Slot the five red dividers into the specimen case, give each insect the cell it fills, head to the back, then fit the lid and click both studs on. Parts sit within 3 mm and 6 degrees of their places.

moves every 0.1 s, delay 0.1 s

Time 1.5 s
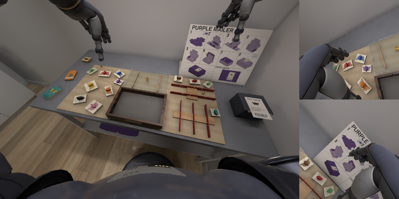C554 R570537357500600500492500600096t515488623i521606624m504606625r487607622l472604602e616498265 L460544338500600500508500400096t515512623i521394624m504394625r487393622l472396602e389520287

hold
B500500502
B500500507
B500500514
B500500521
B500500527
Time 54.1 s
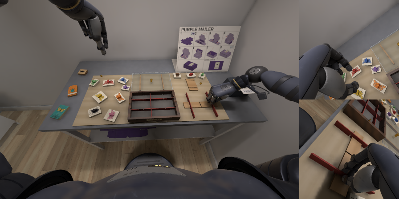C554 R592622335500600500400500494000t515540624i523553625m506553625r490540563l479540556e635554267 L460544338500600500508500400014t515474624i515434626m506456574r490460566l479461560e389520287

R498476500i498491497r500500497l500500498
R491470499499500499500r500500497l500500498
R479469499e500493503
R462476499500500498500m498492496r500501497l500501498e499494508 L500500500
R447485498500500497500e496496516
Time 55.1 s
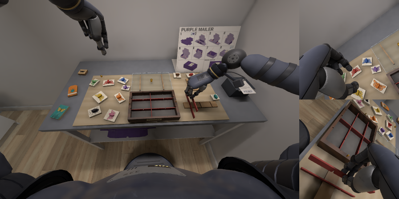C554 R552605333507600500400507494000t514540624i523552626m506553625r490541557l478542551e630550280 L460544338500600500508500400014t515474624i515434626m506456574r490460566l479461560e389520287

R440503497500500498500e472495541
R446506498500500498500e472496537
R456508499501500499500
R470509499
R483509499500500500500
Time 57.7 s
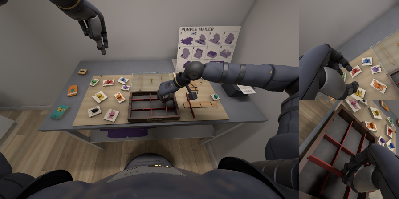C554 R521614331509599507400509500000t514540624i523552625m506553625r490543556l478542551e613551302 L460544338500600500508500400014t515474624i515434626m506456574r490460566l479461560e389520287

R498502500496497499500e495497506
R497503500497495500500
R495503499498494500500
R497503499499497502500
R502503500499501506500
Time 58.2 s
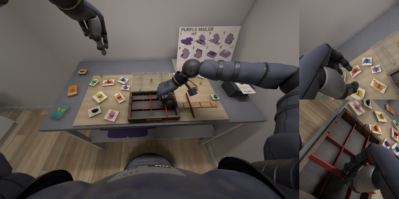C554 R520614331509600501401509493000t514539624i523552625m506552625r490543556l478542551e611551305 L460544338500600500508500400014t515474624i515434626m506456574r490460566l479461560e389520287

R505503501499503509500
R505505501500502510500
R505505501500501509500
R503505501500501506500
R501507501t501516494
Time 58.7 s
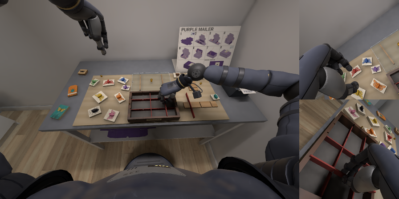C554 R521616331494600499400494495000t514540624i523552626m506553625r490543556l478542551e616556299 L460544338500600500508500400014t515474624i515434626m506456574r490460566l479461560e389520287

R501507501
R501506501
R501506501
R501506501
R501506500
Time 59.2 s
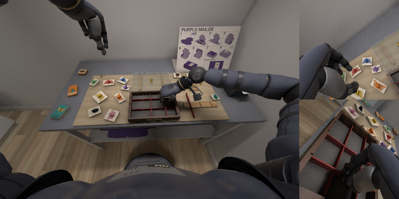C554 R521619332492600500400492496000t514539624i523552626m506553625r490543556l478542551e617558298 L460544338500600500508500400014t515474624i515434626m506456574r490460566l479461560e389520287

R501506500
hold
R501502500
hold
hold
Rt501510497i499495498m500495498 L495509501500497500500
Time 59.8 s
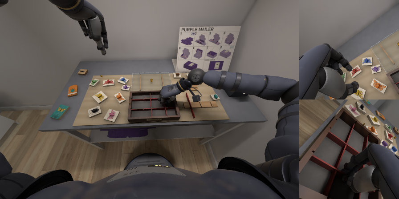C554 R521621332492600499400492496000t514540624i523552626m506553625r490543556l478542551e617559298 L460544338500600500508500400014t515474624i515434626m506456574r490460566l479461560e389520287

R501500500t500502500i500499500m500499500 L489519503500494500500
R500500500t500499500i500501500m500501500 L483530504500490500500
R500500500t500497500i500502500m500502500 L478538504500488500500
R500499500t500496499i500503499m500503499 L475546505500486500500
R500498500t500494500i501510501m500506500r500499501l500499501 L472551506500484500500e486522493
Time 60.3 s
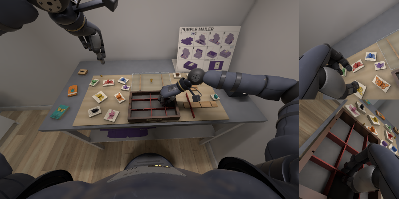C554 R521621332493600499400493496002t514538624i524554626m506555626r490543556l478542551e616558298 L453556339500600500521500402014t515474624i515434626m506456574r490460566l479461560e384526285

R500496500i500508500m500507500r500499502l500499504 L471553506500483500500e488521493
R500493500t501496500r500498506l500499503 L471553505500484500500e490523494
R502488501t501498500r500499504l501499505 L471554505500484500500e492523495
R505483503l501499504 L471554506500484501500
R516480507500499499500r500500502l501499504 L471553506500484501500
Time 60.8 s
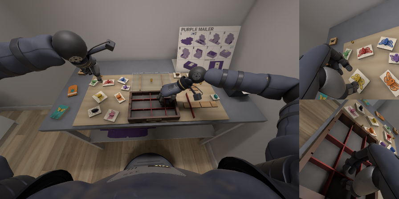C554 R522618332493600500400493496016t515531624i524563626m506562625r490541561l478540555e617557298 L437585342501600500550499413014t515474624i515434626m506456574r490460566l479461560e378538282

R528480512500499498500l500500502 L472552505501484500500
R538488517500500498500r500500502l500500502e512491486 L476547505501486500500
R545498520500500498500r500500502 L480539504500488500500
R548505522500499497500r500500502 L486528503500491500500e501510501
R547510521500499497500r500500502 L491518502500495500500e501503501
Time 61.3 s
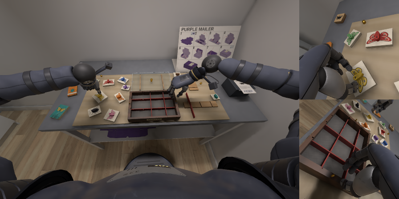C554 R538610339495600500400495495017t515531624i524563626m506563625r490541564l478539560e623553292 L423611345500600500572500430014t515474624i515434626m506456574r490460566l479461560e376550280

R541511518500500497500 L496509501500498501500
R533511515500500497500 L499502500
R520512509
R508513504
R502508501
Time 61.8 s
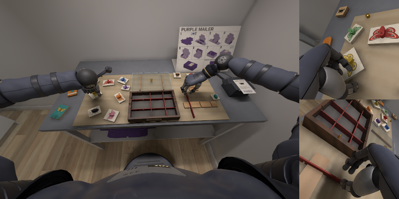C554 R558617348500600500400499494017t515531624i524563626m506563625r490541566l479539560e624555289 L421617345500600500575500434014t515474624i515434626m506456574r490460566l479461560e376552281

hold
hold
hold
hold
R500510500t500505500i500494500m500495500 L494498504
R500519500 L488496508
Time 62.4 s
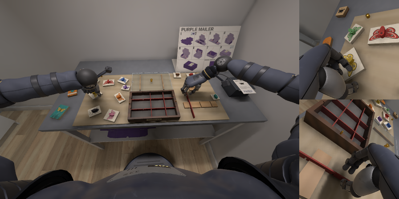C554 R558619349500600500400500494017t515531624i524563626m506563625r490541566l479539560e624556289 L421617345500600500575500434014t515474624i515434626m506456574r490460566l479461560e376552281

R500515500t500505500i500493500m500495500 L482497512
Rt500504500i500493500m500494500 L478500515500499499500
Rt500504500i500493500m500495500 L481502512
Rt500504500m500494500 L488504507
Rt500503499i499496499m500498499 L494502504
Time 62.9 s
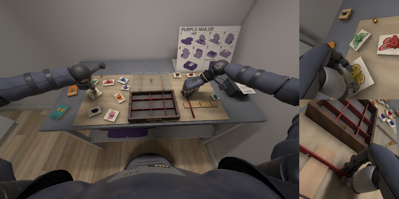C554 R558624349500600500400500494001t515537625i524553626m506554626r490541566l479539560e624558289 L412616351501600499575499434014t515474624i515434626m506456574r490460566l479461560e374551278

Rt501509496i498494497m500497497r500500499l500500498
Rt502516494i497492496m499494496r500500497l501500497
Rt502518493i497491496m499493496
R500496500t502516494r500500497l501501497
R500492500r500500497
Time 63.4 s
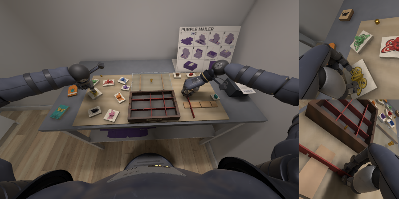C554 R558624349500600500400500494000t515539624i523552626m506552625r490541563l479539557e624558289 L410617352501600500575499434014t515474624i515434626m506456574r490460566l479461560e374552277

R500484500l500500498
R499476500r500500497l500500498
R491470500e499488503
R480469500500500499500r500501497l500501498e495485509
R462476500500500498500
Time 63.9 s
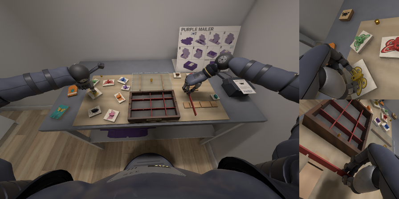C554 R557614349500600500400500494000t515539624i523552626m506552625r490541559l479540554e624555289 L410617352501600500575499434014t515474624i515434626m506456574r490460566l479461560e374552277

R446485499499499497500
R439491499500499497500m500494497r499501498l500501498
R439495500500500497500e469494533
R440497500500500498500e465492532 L501500500
R439499499501500498500e460494532
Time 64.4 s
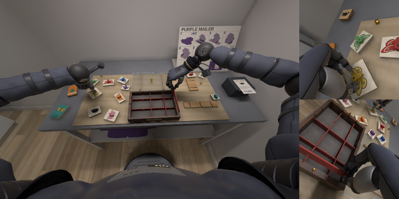C554 R530606348505600500400505494000t515539624i523552626m507552625r490542556l478542551e612550303 L410617352501600500575499434014t515474624i515434626m506456574r490460566l479461560e374552277

R439501499501500498500e456494530
R440503500500499498500 L499500499
R447505500500499498500
R457507499501500498500
R471509499
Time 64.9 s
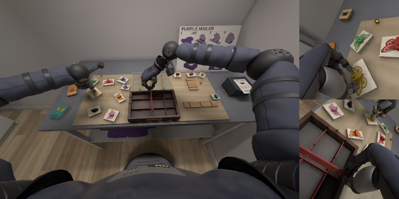C554 R498606348510600500401510492000t515539624i523552626m507552625r490542556l478542551e588547319 L410616352501600500575499434014t515474624i515434626m506456574r490460566l479461560e374551277

R483509499
R493506500
R498502500500500500500
L500500500
hold
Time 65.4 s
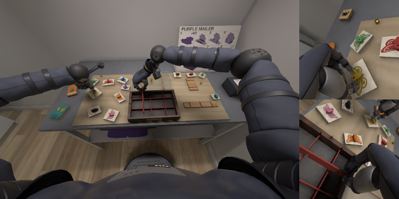C554 R488610347511599500401511493000t515539624i523552626m507552625r490542556l478542551e579549322 L410616352501600500575499434014t515474624i515434626m506456574r490460566l479461560e374551277

hold
R501501498501500501500
R502502496502500502500
R502503495502500502500e506496498
R501503495502500501500e506497498
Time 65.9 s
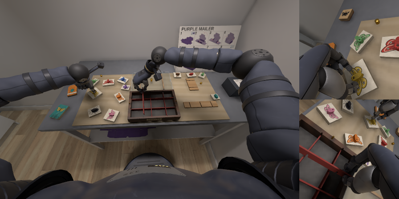C554 R489611346509600502401509493000t515539624i523552626m507552625r490542556l478542551e581549321 L410616352501600500575499434014t515474624i515434626m506456574r490460566l479461560e374552277

R500503495502500501500e503499499
R500505497502500501500e503501499
R500503499502501500500e503500499
R499501500501504500500
R498501500501506500500
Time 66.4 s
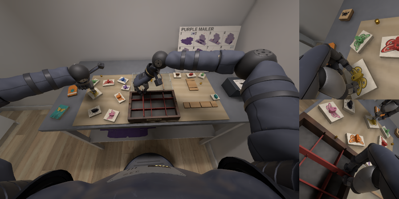C554 R489613345508599506401509495000t515539624i523552626m507552625r490542556l478542551e582549321 L410617352501600500575499434014t515474624i515434626m506456574r490460566l479461560e374552277

R498501499500507500500
R500502499499504500500
R502504500497498500500
R502504500496495500500
R501503500497496500500
